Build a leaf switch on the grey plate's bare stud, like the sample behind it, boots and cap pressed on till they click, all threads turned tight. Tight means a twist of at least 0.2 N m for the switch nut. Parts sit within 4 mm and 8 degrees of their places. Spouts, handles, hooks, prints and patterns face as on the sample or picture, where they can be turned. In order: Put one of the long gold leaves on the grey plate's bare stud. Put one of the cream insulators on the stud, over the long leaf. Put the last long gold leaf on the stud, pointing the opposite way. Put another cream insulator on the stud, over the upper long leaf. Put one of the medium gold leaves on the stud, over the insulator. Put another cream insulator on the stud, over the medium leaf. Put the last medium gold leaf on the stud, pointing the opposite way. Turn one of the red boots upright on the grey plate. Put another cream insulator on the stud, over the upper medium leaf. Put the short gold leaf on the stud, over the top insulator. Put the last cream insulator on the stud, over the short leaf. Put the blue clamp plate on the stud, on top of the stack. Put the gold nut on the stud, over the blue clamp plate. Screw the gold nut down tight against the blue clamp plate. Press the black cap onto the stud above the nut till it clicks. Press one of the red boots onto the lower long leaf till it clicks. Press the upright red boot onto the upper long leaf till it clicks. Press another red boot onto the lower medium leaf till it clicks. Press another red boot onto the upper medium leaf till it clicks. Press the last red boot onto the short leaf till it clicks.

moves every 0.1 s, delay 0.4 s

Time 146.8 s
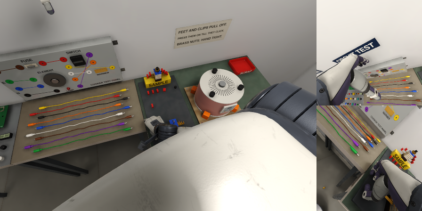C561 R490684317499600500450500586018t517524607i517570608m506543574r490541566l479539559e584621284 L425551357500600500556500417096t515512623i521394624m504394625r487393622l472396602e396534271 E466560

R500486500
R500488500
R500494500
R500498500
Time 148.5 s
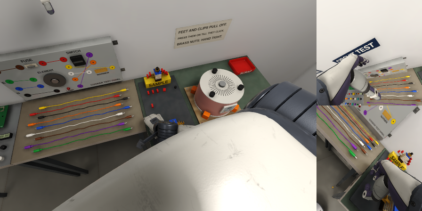C561 R490678316500600500450500586017t517525607i517569608m506543574r490541566l479539559e585621285 L425551357500600500556500417096t515512623i521394624m504394625r487393622l472396602e396534271 E466560

R500456500500517500500e480513492
R500466500500513500500
R500477500500508500500
R500489500
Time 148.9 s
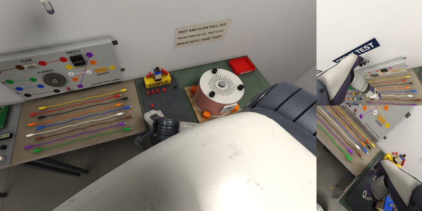C561 R490664317500600500457500590017t517525607i517569608m506543574r490541566l479539559e583622285 L425551357500600500556500417096t515512623i521394624m504394625r487393622l472396602e396534271 E466560

hold
hold
hold
hold
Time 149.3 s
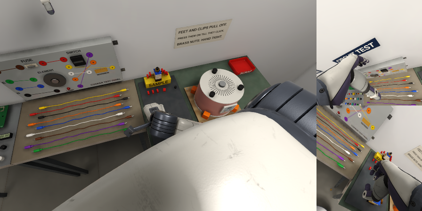C561 R490651316499600500473500596017t517525607i517569608m506543574r490541566l479539559e577626283 L425551357500600500556500417096t515512623i521394624m504394625r487393622l472396602e396534271 E466560

B501505500
R500500500 B504513500
B508522500
B511531500
